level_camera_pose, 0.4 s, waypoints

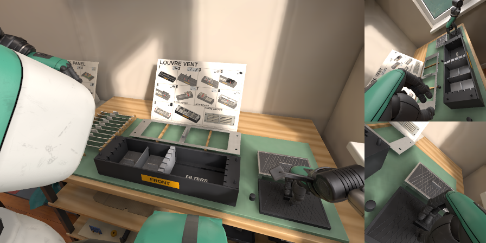R 298 462 345, 1 100 5, 28 -5 96, 14, tips 15 32 124, 24 61 126, 7 62 125, -10 40 66, -21 39 59. L -347 233 542, 20 98 2, -97 20 -13, 14, tips 15 -32 124, 24 -61 126, 7 -61 125, -10 -40 66, -21 -39 59. Base. Camera 499, -1 52 85, 100 1 0
R574616336501600505528495596014t500500500i500500500m500500500r500500500l500500500 L413558385520598502403520487014t500500500i500500500m500500500r500500500l500500500 B500500500

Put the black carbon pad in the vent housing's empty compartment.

R575616336501600505528495596006t500504500i500494500m500495500r500500499l501500500 Lr500499499
